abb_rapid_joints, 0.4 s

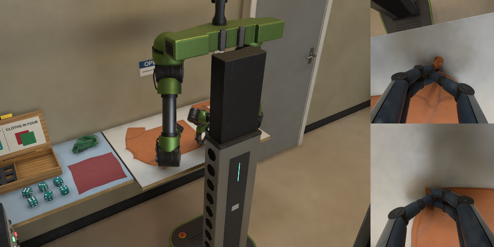R joints -39 -16 104 -36 -107 -67, 308 -118 817, 0 0 -100, -17 98 0, 0, tips 0 -6 141, 12 6 143, -12 6 143. L joints -34 -33 116 -37 -97 -72, 236 195 822, 0 -1 -100, 26 97 -1, 0, tips 0 3 140, 12 -6 144, -12 -3 143. Torso joints 715. Base. Camera -1080 842 1981, 73 -44 -52, -52 -85 -1
T_ROB_R: MoveAbsJ [-38.5,-15.7,104.4,-36.1,-106.9,-66.6], vmax, fine, tool0;
T_ROB_R: g_MoveTo 0.0;
T_ROB_R: Set_thumb [0.0,-6.0,140.9];
T_ROB_R: Set_index [11.5,6.3,143.3];
T_ROB_R: Set_middle [-11.5,5.9,142.9];
T_ROB_L: MoveAbsJ [-33.6,-32.6,116.4,-37.4,-96.7,-71.7], vmax, fine, tool0;
T_ROB_L: g_MoveTo 0.0;
T_ROB_L: Set_thumb [0.0,3.0,140.4];
T_ROB_L: Set_index [11.5,-5.6,143.5];
T_ROB_L: Set_middle [-11.5,-2.8,143.2];
Set_torso [714.8];
Set_base [0.0,0.0,0.0];

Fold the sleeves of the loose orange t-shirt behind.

T_ROB_R: MoveAbsJ [-37.5,-15.1,107.0,-36.9,-108.8,-69.5], vmax, fine, tool0;
T_ROB_R: Set_thumb [0.0,13.6,129.0];
T_ROB_R: Set_index [11.5,-10.7,135.3];
T_ROB_R: Set_middle [-11.5,-9.9,134.9];
T_ROB_L: MoveAbsJ [-31.0,-31.4,122.0,-38.8,-100.4,-78.1], vmax, fine, tool0;
T_ROB_L: Set_thumb [0.0,-16.0,128.3];
T_ROB_L: Set_index [11.5,11.9,134.4];
T_ROB_L: Set_middle [-11.5,12.6,135.0];
Set_base [-0.1,0.1,0.0];
